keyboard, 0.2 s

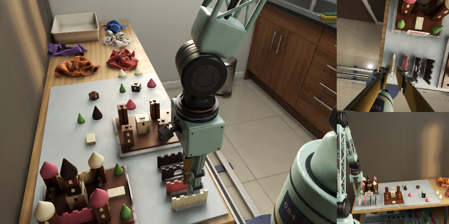R 62 557 436, 1 100 0, -28 0 96, 26. Base. Camera 1454, 0 60 80, 100 0 0

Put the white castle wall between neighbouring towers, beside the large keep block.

> d1 f17 s1 x6
